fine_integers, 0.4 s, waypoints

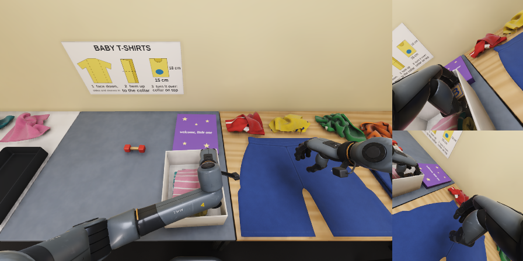R 427 -372 244, 0 -1 -100, 97 26 0, 30, tips 17 24 123, 26 70 125, 6 70 124, -15 70 121. L 511 -66 92, 20 -6 -98, -98 -5 -20, 35, tips 17 -21 123, 26 -73 124, 6 -72 124, -14 -43 56. Base. Head 0 49. Camera 128 0 748, 66 0 -75, 0 -100 0
42676,-37237,24378,19084,24882,-134,2974,1715,2386,12315,2560,6976,12456,560,7042,12421,-1467,7025,12092,51109,-6601,9198,-21882,20983,-2902,3486,1743,-2106,12333,2591,-7295,12439,560,-7191,12439,-1358,-4300,5626,0,0,0,16,8495

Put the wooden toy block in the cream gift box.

42688,-37220,24378,19083,24881,-135,2966,1705,2397,12314,2611,7048,12405,560,7126,12409,-1480,6972,12107,51191,-6620,8047,-21848,20942,-3123,2013,1969,-3923,11925,2501,-6413,12268,560,-6335,12119,-1347,-4304,5618,9,0,0,4,8499
